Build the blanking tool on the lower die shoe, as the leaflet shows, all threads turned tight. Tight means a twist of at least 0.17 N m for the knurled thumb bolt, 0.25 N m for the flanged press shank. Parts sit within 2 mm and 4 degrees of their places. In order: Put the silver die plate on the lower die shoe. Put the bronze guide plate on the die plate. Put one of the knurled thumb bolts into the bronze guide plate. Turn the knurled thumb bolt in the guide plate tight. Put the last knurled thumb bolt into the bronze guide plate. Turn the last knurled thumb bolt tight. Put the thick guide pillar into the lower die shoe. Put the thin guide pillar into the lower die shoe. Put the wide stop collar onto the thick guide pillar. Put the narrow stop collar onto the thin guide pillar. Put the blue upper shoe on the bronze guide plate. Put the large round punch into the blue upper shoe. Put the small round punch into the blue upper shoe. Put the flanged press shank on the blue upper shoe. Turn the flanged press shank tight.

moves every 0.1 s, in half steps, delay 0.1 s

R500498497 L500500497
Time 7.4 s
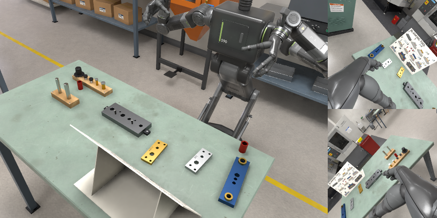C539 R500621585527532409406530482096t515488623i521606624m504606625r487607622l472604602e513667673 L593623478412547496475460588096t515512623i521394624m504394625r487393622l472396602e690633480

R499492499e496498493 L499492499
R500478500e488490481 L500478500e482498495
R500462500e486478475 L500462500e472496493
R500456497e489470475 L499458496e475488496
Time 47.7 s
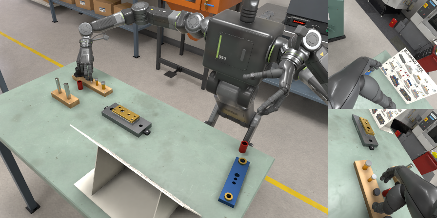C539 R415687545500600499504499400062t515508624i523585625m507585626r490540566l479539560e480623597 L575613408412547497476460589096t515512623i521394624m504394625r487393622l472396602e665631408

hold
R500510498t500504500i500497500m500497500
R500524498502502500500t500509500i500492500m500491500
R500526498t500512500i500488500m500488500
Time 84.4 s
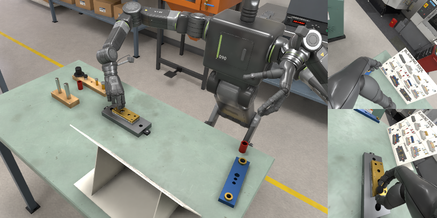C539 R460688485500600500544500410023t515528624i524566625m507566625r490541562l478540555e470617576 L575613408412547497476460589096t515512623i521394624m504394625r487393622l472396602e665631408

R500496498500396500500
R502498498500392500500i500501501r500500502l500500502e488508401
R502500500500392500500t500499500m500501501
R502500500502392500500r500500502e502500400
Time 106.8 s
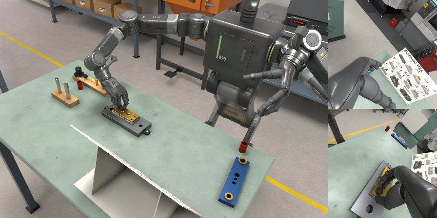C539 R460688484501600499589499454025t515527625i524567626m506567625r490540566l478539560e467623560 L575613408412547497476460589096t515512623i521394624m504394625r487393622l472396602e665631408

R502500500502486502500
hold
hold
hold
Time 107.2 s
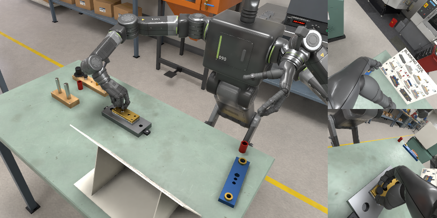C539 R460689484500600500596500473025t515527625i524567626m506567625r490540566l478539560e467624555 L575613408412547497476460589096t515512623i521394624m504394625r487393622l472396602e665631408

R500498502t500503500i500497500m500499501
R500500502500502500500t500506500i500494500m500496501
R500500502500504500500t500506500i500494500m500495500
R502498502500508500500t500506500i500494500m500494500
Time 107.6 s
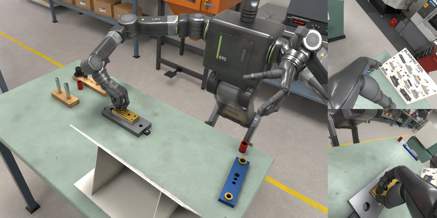C539 R460689484500600500596500472019t515530625i524563626m506564626r490540566l478539560e467624555 L575613408412547497476460589096t515512623i521394624m504394625r487393622l472396602e665631408

R502498502500514500500t500500499i500499499m500494499
R502498500500520500500t501508497i499495498m500497498r500500499
R502498502500528500500t503522492i498489496m499491495r500500497l501500498
R500498502500532500500t505534486i497483494m499487493e502492529
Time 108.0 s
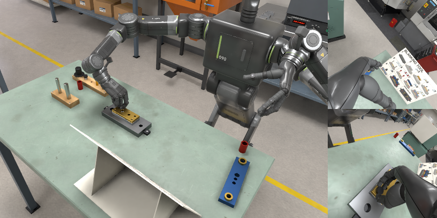C539 R460689484500600500592500461016t514531624i524561625m506561625r490540566l478539560e467624558 L575613408412547497476460589096t515512623i521394624m504394625r487393622l472396602e665631408

R502496500498534500500t504527490i498486495m500489495r500500497l501501497
R502496500498532500500t506527489i497486495m500488495r500500497l501500497
R502496500500520500500t508531487i497484494m499486494r500500497
Rt510534484i496483493m499484492r500500497l500500498
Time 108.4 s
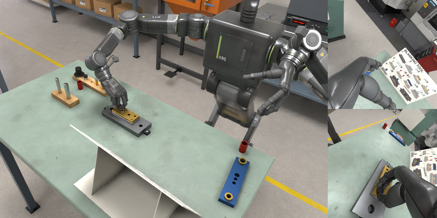C539 R460689485501600500580499441013t511533624i524560625m506562625r490540562l479540556e467623564 L575613408412547497476460589096t515512623i521394624m504394625r487393622l472396602e665631408

Rt511535483m499483491r500500497l500500498
Rl500500498
R502496498500504502500i497482492r500501497l500501498
R502496498500518502500
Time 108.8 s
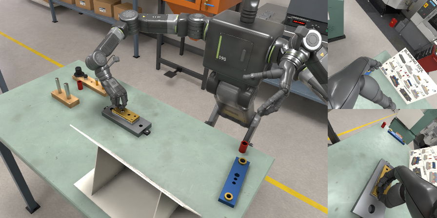C539 R460689485501600500580500440012t511534624i524560625m505561625r490540559l479540554e467623565 L575613408412547497476460589096t515512623i521394624m504394625r487393622l472396602e665631408

R502496498500534500500
R502496500500542500500t512534483r499501499l500501498
R502496500500540500500
R502496498498526500500t514534483r500501499
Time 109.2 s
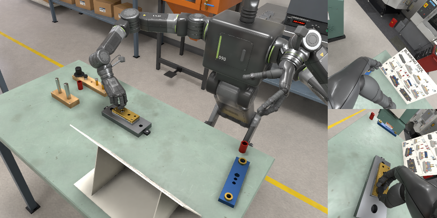C539 R460689485500600500563500423010t510535623i526558625m505561625r490541557l478541552e468623570 L575613408412547497476460589096t515512623i521394624m504394625r487393622l472396602e665631408

hold
Rt516534484i494483493r500502499
hold
R502496498502504502500t517534483i493482492
R502496498502514502500
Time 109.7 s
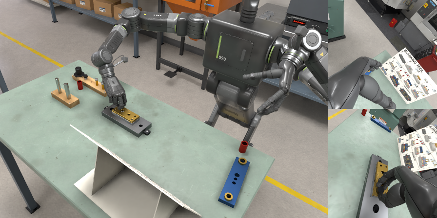C539 R460689485501600499557499418010t509535623i527558625m505561625r490543556l478541551e469623573 L575613408412547497476460589096t515512623i521394624m504394625r487393622l472396602e665631408

R502496498500526500500
R500496498500532500500t519535482
R504498501500530500500i499478491m501488494e506490520
R505498503500520500500
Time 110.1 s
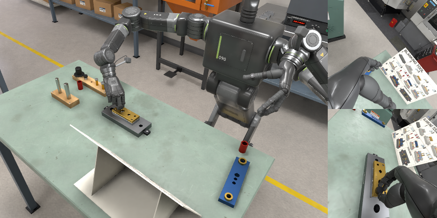C539 R460689484500600499544499410011t510534624i521562626m505557623r490543556l478541551e470622576 L575613408412547497476460589096t515512623i521394624m504394625r487393622l472396602e665631408

Ri499477490m500500501
Ri498475489m500505504
hold
R514496503
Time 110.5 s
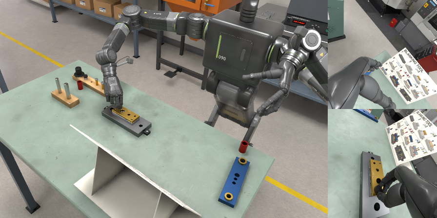C539 R459689484500600499536499407005t513536623i517563626m505548619r490543556l478541551e470621577 L574613408412547497476460589096t515512623i521394624m504394625r487393622l472396602e665631408

R514490503
R514482503
R514478503t513533483m500505503
R514476501t511531485i504476491m500497498
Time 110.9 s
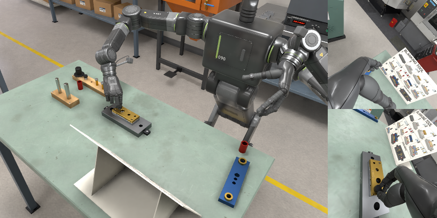C539 R458687484500600499536499407000t516541622i517561625m505550621r490543556l478541551e470621578 L574613408412547497476460589096t515512623i521394624m504394625r487393622l472396602e665631408

Rt497516492i504484494m500493496
Rt495516492i501484494m500492496
Rt489487507i500500501m501508506r500497511l501498509
Rt490490506i499495500m501507507
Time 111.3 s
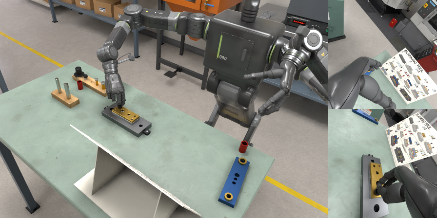C539 R460686485500600499536499407000t524552618i523558625m505545618r490543556l478541551e471621578 L575613408412547497476460589096t515512623i521394624m504394625r487393622l472396602e665631408

Rm501505506
Rt497499502i500494500m500498502r500500502
Rt500508497i499495498m500497498r500500499
Rt502523490i497488495m499490494r500500497l500500497
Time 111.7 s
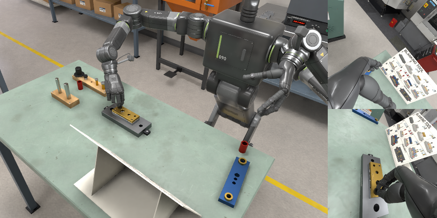C539 R460686485500600499536499407000t516542624i524554626m506552626r490540566l479539560e470621578 L575613408412547497476460589096t515512623i521394624m504394625r487393622l472396602e665631408

Rt502523490i497488495m499489494r500500497l501500497
Rt501512496i499493498m499494498r500500497
Rt500502499i500497499m499499500r500500497l501500498
Rt499501499i500498499m499500500r500500497l500500498
Rr500500497l500500498
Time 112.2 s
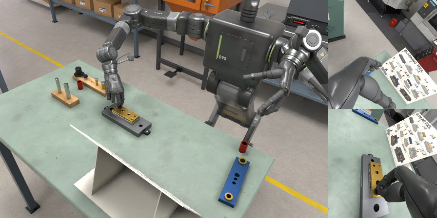C539 R460686484500600499536499407000t516545624i524552626m506550625r490540562l480539556e470621578 L575613408412547497476460589096t515512623i521394624m504394625r487393622l472396602e665631408

Rt500502499i500499500m500501500
R502496500t499495501i501505501m500506501r500500501l500500501
R502496500502502500500t499485501i501512501m500514501l500500503
Rt499480501i500513500m500515501r500501505
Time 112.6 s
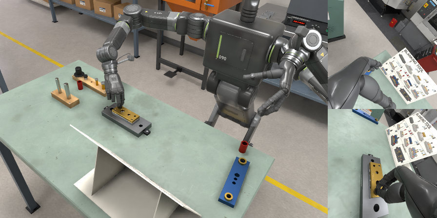C539 R460686485500600500536499407000t515542624i525555626m505554625r490540561l479539555e470621578 L575613408412547497476460589096t515512623i521394624m504394625r487393622l472396602e665631408

Rt500484500i500514499m501514500l500500503
Rt500492500i499508499
Rr500500502l500500502
hold
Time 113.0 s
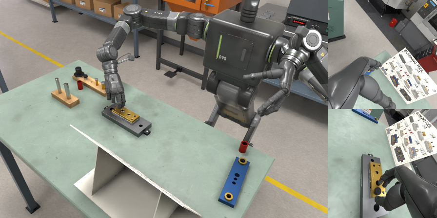C539 R460685485500600500535500406031t515524624i524569625m506570626r490541565l479539559e470620578 L575613408412547497476460589096t515512623i521394624m504394625r487393622l472396602e665631408

hold
Rt500502500i500498500m500498500
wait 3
R502510500500492500500t500502500i500499500m500498500
R502518498500482500500t500504499m500498499
R500514498500464500500t501508498i499497499m500496498r500500498l500500498
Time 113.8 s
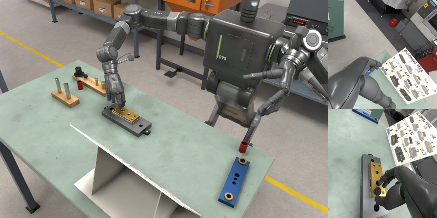C539 R460686485500600500536500407028t515525625i524568625m506568626r490541566l479539560e470621577 L575613408412547497476460589096t515512623i521394624m504394625r487393622l472396602e665631408

R500504500500446500500t500501500i500499500m500499500r500499500l500499500
R500498500500430502500t500498501
R502498500500420500500l500500501
R502498498500416500500e487504419
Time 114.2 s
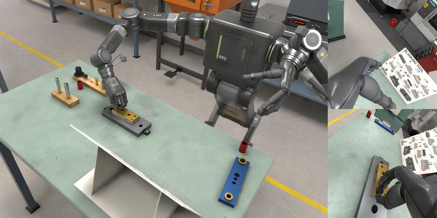C539 R460688485500600500568500427023t515529624i524566625m506566625r491540566l479539559e468623569 L575613408412547497476460589096t515512623i521394624m504394625r487393622l472396602e665631408

R500498498500416500500
R500498500500418500500
R502500500502422500500
R502500500502450500500
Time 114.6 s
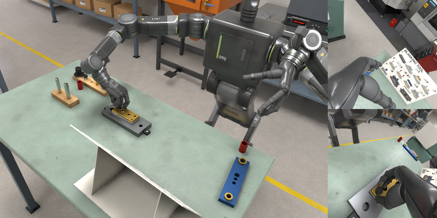C539 R460688484500600499598500479025t515527625i524566625m506566625r490540566l478539560e467624553 L575613408412547497476460589096t515512623i521394624m504394625r487393622l472396602e665631408

hold
hold
hold
hold
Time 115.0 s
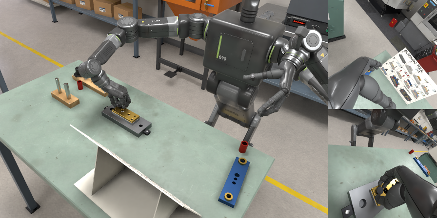C539 R460689484500600500600500501025t515527625i524566625m506566625r490540566l478539560e467625547 L575613408412547497476460589096t515512623i521394624m504394625r487393622l472396602e665631408

Rt500504500i500498500m500497500
R502500500t500506500i500495500m500495500
R502500502500504502500t500506500m500495500
R502500502500508500500t500501500i500495500m500494500e500492508
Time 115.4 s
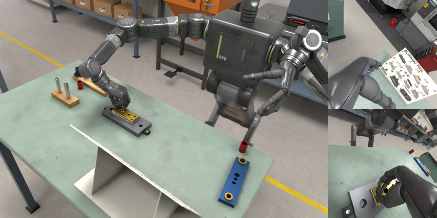C539 R460689484500600500600500501018t515530625i524563625m506563626r490540566l478539560e467625547 L575613408412547497476460589096t515512623i521394624m504394625r487393622l472396602e665631408

R502498502500514500500i500495500m500499499
R502498502500520500500t501510497i499497499m500496498
R500498502500528500500t503525491i498492496m499491495r500501498l501500498
R500498502500532500500t505535485i497487494m499485493r500500497
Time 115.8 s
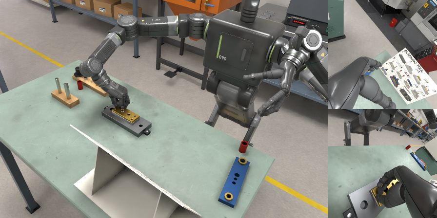C539 R460689484500600500599500489016t514531625i524561625m507561625r490540566l478539560e467624550 L575613408412547497476460589096t515512623i521394624m504394625r487393622l472396602e665631408

R502498500498534500500t505527490i498489496m499487495l501500497
R502496500498532500500t506529488i498487495m499485493r500500497
R502496500500522500500t508532486i497486495m499483492r500500497l501500497
Rt509535483i497485494m499481490
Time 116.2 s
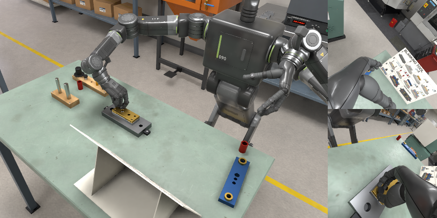C539 R460689485500600500594500467013t511533624i524560625m506562625r491540562l479539556e467624556 L575613408412547497476460589096t515512623i521394624m504394625r487393622l472396602e665631408

R502496498t510535483r500500497l500500498
Rm500482491l500500498
R502496498500502502500r499501497l500500498
R504496499500516502500
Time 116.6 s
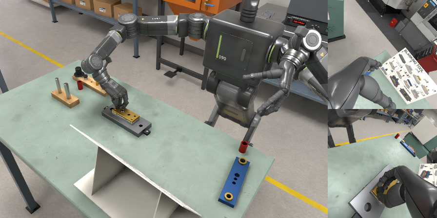C539 R460689485500600500594500465012t512534624i525560625m506561625r491540559l479539553e467624557 L575613408412547497476460589096t515512623i521394624m504394625r487393622l472396602e665631408

R504496501500532500500
R504496501500538500500t510535483i496484493r500501499l500501499
R502496500500540500500e505490540
R502496500500540500500
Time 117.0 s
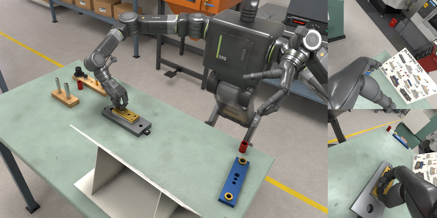C539 R460689485500600500584500445012t510534624i525559624m508562625r490541557l479540552e467624562 L575613408412547497476460589096t515512623i521394624m504394625r487393622l472396602e665631408

R502496500500538500500t515535483i496485494m497480490r500501499l500501499
R502496500500524502500
R500496500t518535483r499501499l500501499
hold
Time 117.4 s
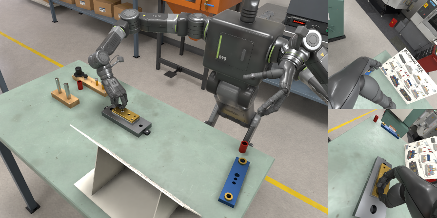C539 R460689485500600500570500429011t507534623i526557624m510562625r490542556l478541551e468623568 L575613408412547497476460589096t515512623i521394624m504394625r487393622l472396602e665631408

Rt520535482m495479489r500501499
hold
Rt521536482i495486494r500501500
Ri494483492m502487493
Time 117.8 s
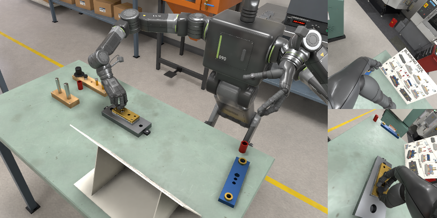C539 R460689485500600500570500429009t509535623i526559625m503558624r490542556l478541551e468623568 L575613408412547497476460589096t515512623i521394624m504394625r487393622l472396602e665631408

Ri494481492m504491496
R506494499
Rt518533482i495477490m502491495
hold
